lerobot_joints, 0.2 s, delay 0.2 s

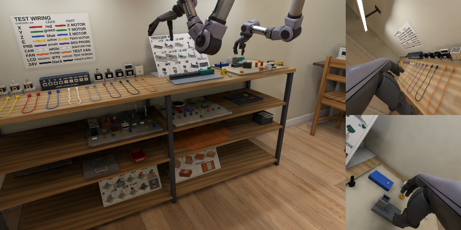R joints 9 17 89 9 -62 13, 539 -400 957, 1 0 -100, 98 -21 1, 57, tips 15 11 124, 24 83 126, 5 83 125, -11 40 66, -27 37 59. L joints 10 16 130 155 106 -143, 472 334 1141, 12 23 -97, -62 -74 -25, 96, tips 15 12 123, 26 -105 124, 5 -106 125, -16 -106 122, -40 -102 103. Torso joints 701. Base. Camera -621 1043 1236, 75 -52 -39, -59 -81 -5
{"right_j1.pos": 9.5, "right_j2.pos": 16.7, "right_j3.pos": 89.4, "right_j4.pos": 8.9, "right_j5.pos": -62.4, "right_j6.pos": 13.3, "right_grip.pos": 59, "right_thumb_x.pos": 14.9, "right_thumb_y.pos": 10.8, "right_thumb_z.pos": 124.3, "right_index_x.pos": 23.7, "right_index_y.pos": 82.8, "right_index_z.pos": 125.7, "right_middle_x.pos": 5.0, "right_middle_y.pos": 83.0, "right_middle_z.pos": 125.5, "right_ring_x.pos": -11.3, "right_ring_y.pos": 40.2, "right_ring_z.pos": 65.9, "right_little_x.pos": -27.0, "right_little_y.pos": 37.5, "right_little_z.pos": 59.1, "left_j1.pos": 10.2, "left_j2.pos": 16.4, "left_j3.pos": 130.2, "left_j4.pos": 155.0, "left_j5.pos": 106.1, "left_j6.pos": -143.5, "left_grip.pos": 100, "left_thumb_x.pos": 15.0, "left_thumb_y.pos": 12.0, "left_thumb_z.pos": 123.1, "left_index_x.pos": 25.9, "left_index_y.pos": -105.4, "left_index_z.pos": 124.4, "left_middle_x.pos": 5.0, "left_middle_y.pos": -106.2, "left_middle_z.pos": 125.3, "left_ring_x.pos": -16.1, "left_ring_y.pos": -106.3, "left_ring_z.pos": 121.7, "left_little_x.pos": -39.7, "left_little_y.pos": -102.0, "left_little_z.pos": 103.2, "t1.pos": 701.2, "forward.pos": 0.0, "left.pos": 0.0, "turn_left.pos": 0.0}

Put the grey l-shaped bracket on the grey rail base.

{"right_j1.pos": 9.4, "right_j2.pos": 16.4, "right_j3.pos": 88.5, "right_j4.pos": 8.6, "right_j5.pos": -61.3, "right_j6.pos": 13.1, "right_grip.pos": 59, "right_thumb_x.pos": 15.0, "right_thumb_y.pos": 10.3, "right_thumb_z.pos": 124.2, "right_index_x.pos": 23.9, "right_index_y.pos": 83.0, "right_index_z.pos": 125.7, "right_middle_x.pos": 5.0, "right_middle_y.pos": 83.6, "right_middle_z.pos": 125.5, "right_ring_x.pos": -11.4, "right_ring_y.pos": 39.9, "right_ring_z.pos": 65.5, "right_little_x.pos": -27.3, "right_little_y.pos": 37.4, "right_little_z.pos": 59.2, "left_j1.pos": 10.2, "left_j2.pos": 16.5, "left_j3.pos": 130.2, "left_j4.pos": 155.0, "left_j5.pos": 106.1, "left_j6.pos": -143.5, "left_grip.pos": 100, "left_thumb_x.pos": 15.0, "left_thumb_y.pos": 11.9, "left_thumb_z.pos": 123.1, "left_index_x.pos": 25.9, "left_index_y.pos": -105.4, "left_index_z.pos": 124.4, "left_middle_x.pos": 5.0, "left_middle_y.pos": -106.2, "left_middle_z.pos": 125.3, "left_ring_x.pos": -16.1, "left_ring_y.pos": -106.3, "left_ring_z.pos": 121.7, "left_little_x.pos": -39.7, "left_little_y.pos": -102.0, "left_little_z.pos": 103.2, "t1.pos": 701.2, "forward.pos": 0.0, "left.pos": 0.2, "turn_left.pos": 0.0}
